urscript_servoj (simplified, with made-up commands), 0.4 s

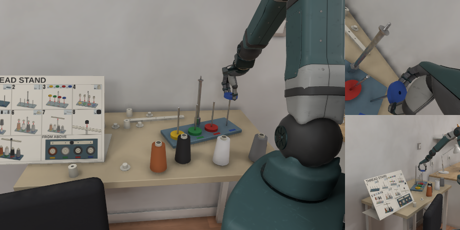R joints 50 17 117 7 -13, 405 -406 948, -8 -12 -99, 77 -64 1, 51, tips 15 13 124, 24 78 125, 6 79 125. Torso joints 580. Base. Camera 22 497 1309, 54 -72 -44, -79 -61 3
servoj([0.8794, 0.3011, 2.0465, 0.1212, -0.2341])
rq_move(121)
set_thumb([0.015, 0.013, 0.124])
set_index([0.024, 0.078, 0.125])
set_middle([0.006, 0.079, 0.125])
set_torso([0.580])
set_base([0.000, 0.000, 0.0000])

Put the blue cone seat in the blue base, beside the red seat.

servoj([0.8774, 0.3365, 2.0687, 0.0563, -0.2365])
rq_move(159)
set_thumb([0.016, 0.020, 0.123])
set_index([0.023, 0.073, 0.125])
set_middle([0.006, 0.075, 0.124])
set_base([0.000, 0.000, 0.0004])
